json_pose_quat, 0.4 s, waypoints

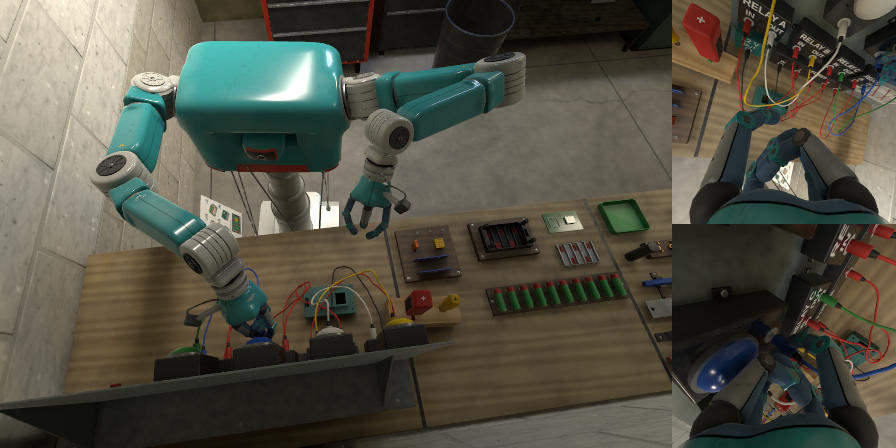R 629 55 1165, 52 30 -80, -84 35 -42, 0, tips 0 22 80, 15 0 123, 0 -8 98, -7 0 121. L 423 249 1194, 58 -17 -80, 76 -24 60, 0, tips 0 -22 80, 15 0 123, 0 8 97, -15 0 123. Base. Camera 712 187 1860, -42 1 -91, 0 100 1
{"right": {"position": [0.629, 0.055, 1.165], "rotation": [0.317, -0.568, 0.759, -0.037], "gripper": 0.000, "thumb": [0.000, 0.022, 0.080], "index": [0.015, 0.000, 0.123], "middle": [0.000, -0.008, 0.098], "ring": [-0.007, 0.000, 0.121]}, "left": {"position": [0.423, 0.249, 1.194], "rotation": [0.255, 0.764, 0.562, 0.191], "gripper": 0.000, "thumb": [0.000, -0.022, 0.080], "index": [0.015, 0.000, 0.123], "middle": [0.000, 0.008, 0.097], "ring": [-0.015, 0.000, 0.123]}, "base": [0.000, 0.000, 0.000]}

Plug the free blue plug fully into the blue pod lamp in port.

{"right": {"position": [0.634, 0.056, 1.164], "rotation": [0.263, -0.597, 0.747, -0.130], "thumb": [0.000, 0.024, 0.085], "index": [-0.003, 0.000, 0.114], "middle": [0.000, -0.017, 0.087], "ring": [0.010, 0.000, 0.110]}, "left": {"rotation": [0.253, 0.763, 0.563, 0.190], "thumb": [0.000, -0.023, 0.085], "middle": [0.000, 0.017, 0.087]}}
